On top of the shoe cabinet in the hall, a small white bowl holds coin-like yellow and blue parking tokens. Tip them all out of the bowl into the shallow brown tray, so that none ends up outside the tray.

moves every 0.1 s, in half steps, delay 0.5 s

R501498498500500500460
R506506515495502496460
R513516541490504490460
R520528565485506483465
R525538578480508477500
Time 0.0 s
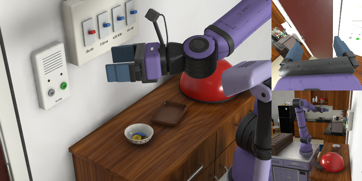C530 R482614477400507506506507600094e610588537

R528546584477508474500e545522543
R529550586476508476500e542524546
R529556586477508474500e540526547
R529556582479508475500e532526546
R529558582477510474500e527528552
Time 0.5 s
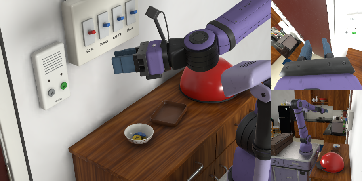C530 R484619488402517508511515598034e616590540

R528560581477510474500e522528556
R528562578477508474500e518530558
R529564576477508474500e516532561
R527562575479510475500e511534560
R527564572480510474500
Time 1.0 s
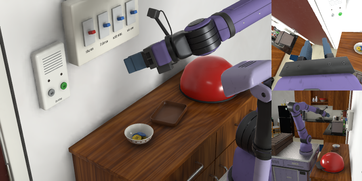C530 R492633511409541509523532592034e627596552

R527566572478508473500
R527568572477508474500
R527572572477510474500
R526572567479510475500e503538551
R524572563479508475500
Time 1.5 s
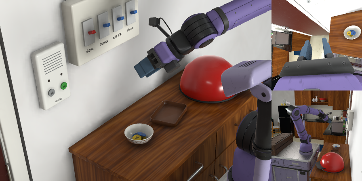C530 R499651533422563504539544581034e632605568

R523574564477508474500
R523576561477510474500
R522578559479510475500
R519582553479508475500
R516586548479508475500e476532547
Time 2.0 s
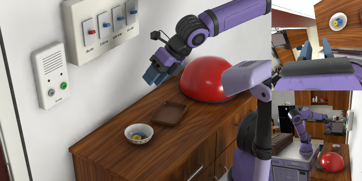C530 R505670552439579494556548567034e634615583

R512588540486506482500e475526541
R505586532
R499578520
R497564508
R497540500
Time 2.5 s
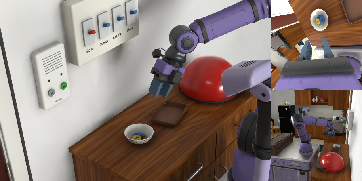C530 R510690567456588481570547554034e632625596

R498514499
hold
hold
hold
R501498496
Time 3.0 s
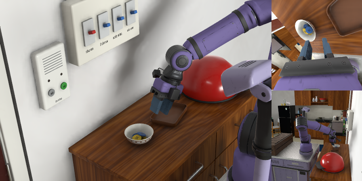C530 R511714575463590476575544549034e625630605

hold
R499496494
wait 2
R498500496
R486516489
R472534483500502500500
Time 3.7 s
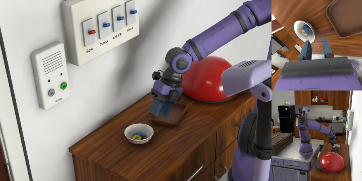C530 R510715575463590477575544549034e623629605

R468546480
R468548480
R477540484
R486530489
R493514492
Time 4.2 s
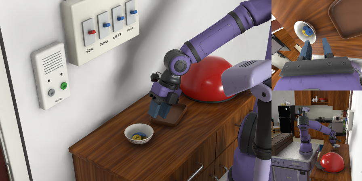C530 R508717574463590476575544549034e620629605

hold
hold
hold
R501500498500500500466
hold
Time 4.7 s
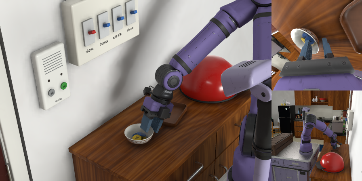C530 R501728570463590476576544548034e604626608

R500498497
hold
R503494500
R512476507500502500500
R524458519501506498500
R543454536501508496500
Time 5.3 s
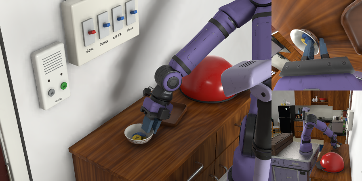C530 R501728570463590476576544548009e602625608

R559462552501508496500
R568468562505508494500
R572474567510508487500
R572480567514508483500
R573482568516506480500
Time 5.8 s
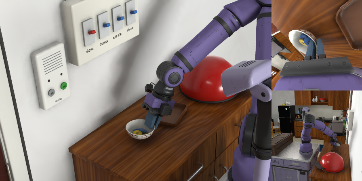C530 R504724572463590478577543547008e609625607

R575484570517506478500
R575486570519508476500
R575488570519508476500
R572492570520508478500
R564496561520508475500
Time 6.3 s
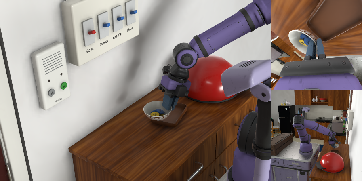C530 R519717587468594485583535543008e631626598

R554496551520510475500
R535496530517508478500
R519498515514506483500
R506500502509504489500
R501498498
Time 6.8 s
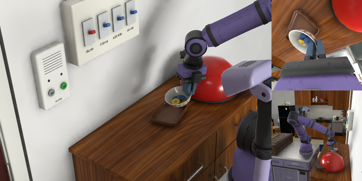C530 R541713609489599503591509541008e638619585

hold
hold
R497494495507500491500
R492490494513500480500
R488488493518500474500
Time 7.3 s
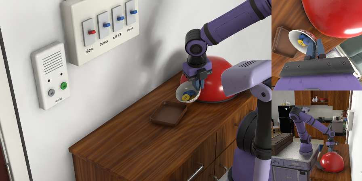C530 R549714617507598516593487534008e630610579

R489488494521500471500
R486488492521500471500
R485486490520500472500
R486486489518500474500
R487486487517500475500
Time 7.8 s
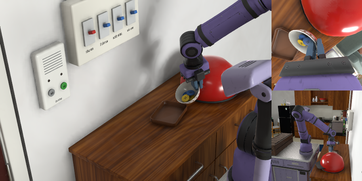C530 R548713616517596523591476533008e623607578

R486486486516500477500
R484486488516500477500
R484488488516500477500
R484490488516500477500
R486490486516500480500e444510517
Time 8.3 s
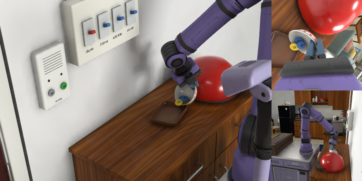C530 R545710615541582539581447526008e602600577

R484492485516500480500e444512517
R484492485516500477500e443518524
R483494486516500477500e442524528
R483496486516500477500e440526527
R484498485516500477500e439528526
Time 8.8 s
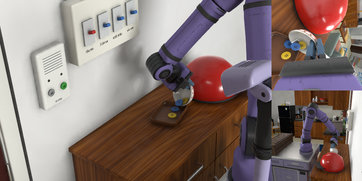C530 R541708612556567550568429518008e587601581

R484500485515500478500e442528525
R482498484515500478500e440530524
R483498486516502477500e441532520
R483500486516502477500
R483500486515500478500
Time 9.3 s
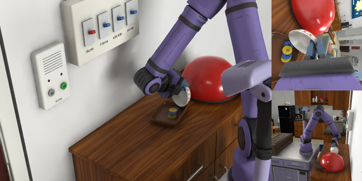C530 R536707609568543559550414505008e571606587

R487498487512500482500e442516492
R492498491509500489500e460502483
Re482500491
hold
hold
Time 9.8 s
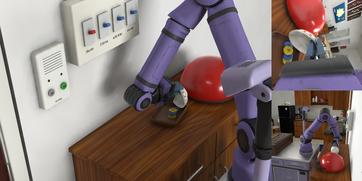C530 R531707606575521563533406493008e556614593

R501490496494498508500
R501482496485498516500
R501480493480498522500
R499486492477498525500e554456464
R496490489478496528500
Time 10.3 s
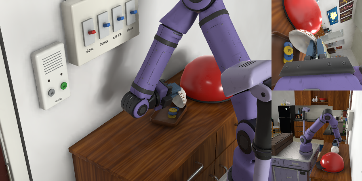C530 R529707604576510564524404487008e548616592

R493492487476496530500
R489494481475496529500
R488496480475496529500
R485498478476496530500e546472465
R484502475476496530500e543476468
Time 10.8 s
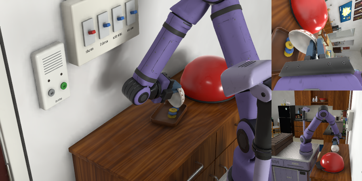C530 R529704603571534562541409503008e558608586

R481504472475496529500e541482477
R480506471475498529500e542488482
R478508470475498529500
R478510470475496529500
R476512469475496531500
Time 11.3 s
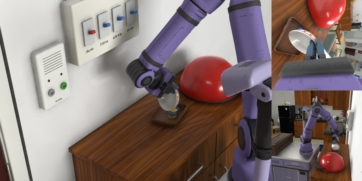C530 R525704598555565552563426524008e571599577

R475514467475496531500
R475516467475496529500
R475518467475496529500
R475522467475498529500
R475524467475498529500
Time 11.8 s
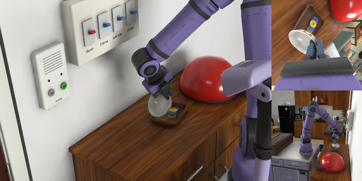C530 R519706590533587535579453541008e582597573

R476526469474496530500
R476526469474496530500
R478528470474496530500
R478530473475496529500
R482530478478498528500
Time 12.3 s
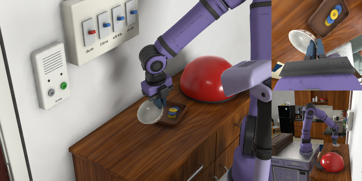C530 R512711582508599514586486550008e592601581

R485530478480498525500
R486530479485498519500e504538537
R486530482490498513500e486522524
R491530485
R496524492
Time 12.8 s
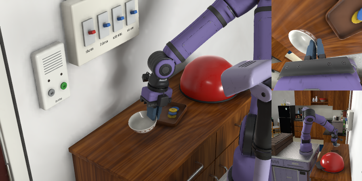C530 R505719575481598490583521552008e601614597

R501512496500500500500
hold
R501500498
hold
R500500497500500500540
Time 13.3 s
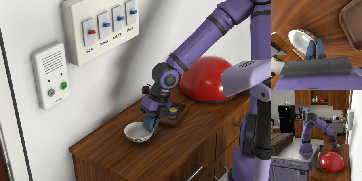C530 R502728571469593480578537550008e600622606

hold
hold
hold
hold
hold
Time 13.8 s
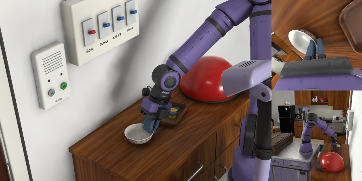C530 R502729571468593479578538550008e599623607

R503492500
R512466504499500502500
R523434513498500503500
R532414518495500509500
R535406517492500514500
R533414516492500514500
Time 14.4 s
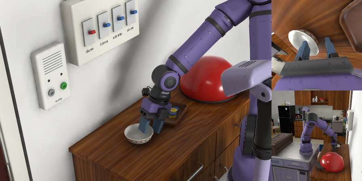C530 R502729570469593480578537550048e599623606

R527428514491500511500
R515458507495500506500
R506484499
hold
hold
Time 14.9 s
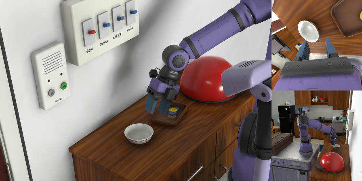C530 R509709575462589476575545548048e621628604

hold
R501500498
hold
R500498497
hold
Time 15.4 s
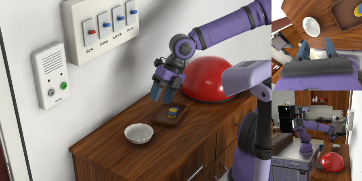C530 R511702577458587473573550546048e632633603

hold
hold
hold
hold
hold
hold
